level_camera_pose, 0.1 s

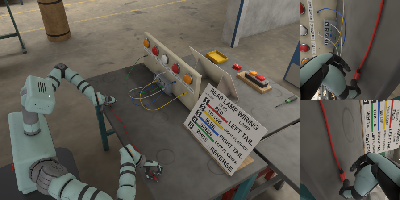R 24 1074 671, 29 82 -50, 89 -3 46, 13, tips 14 21 90, 14 58 92, 5 36 62. L -279 1074 1235, -26 82 51, -88 3 -48, 13, tips 15 -21 91, 15 -57 92, 6 -37 62. Base. Camera 1089, 0 65 76, 100 1 0
R506768418529582450589497546013t500500500i500500500m500500500 L430769559474582551412503452013t500500500i500500500m500500500 B500500500

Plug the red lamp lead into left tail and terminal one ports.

R506772417528582450589497546006t501505500i501495500 L430772559474582551412503452006t500495500i500505500
